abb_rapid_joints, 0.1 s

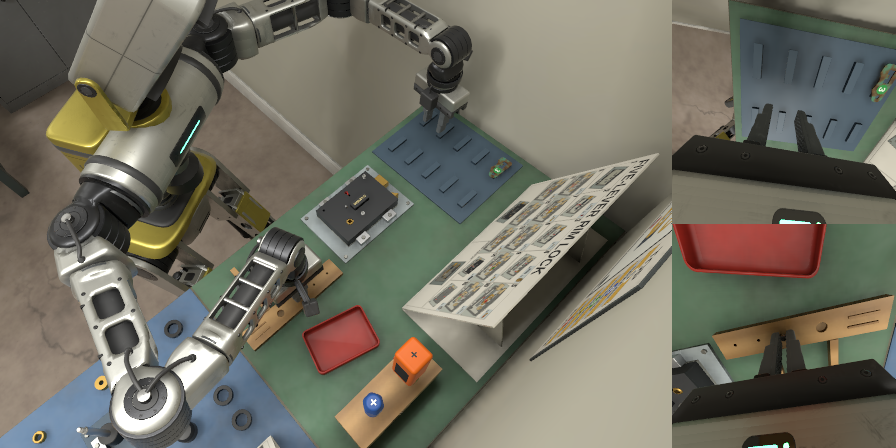R joints 96 44 -107 127 -95 77 -68, 333 -139 23, 0 0 -100, -50 -87 0, 8. L joints 86 52 -83 84 87 -95 88, 500 316 81, -1 1 -100, 83 -55 -2, 32. Torso joints 382. Base. Camera 551 -396 896, -20 43 -88, 95 31 -6
T_ROB_R: MoveAbsJ [95.7,43.9,-106.9,126.7,-94.5,77.0,-67.5], vmax, fine, tool0;
T_ROB_R: g_MoveTo 8.1;
T_ROB_L: MoveAbsJ [86.5,52.4,-83.1,83.8,87.3,-94.9,87.7], vmax, fine, tool0;
T_ROB_L: g_MoveTo 32.1;
Set_torso [381.5];
Set_base [0.0,0.0,0.0];

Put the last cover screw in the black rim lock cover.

T_ROB_R: MoveAbsJ [98.2,43.6,-104.4,127.0,-90.6,79.3,-67.5], vmax, fine, tool0;
T_ROB_R: g_MoveTo 6.3;
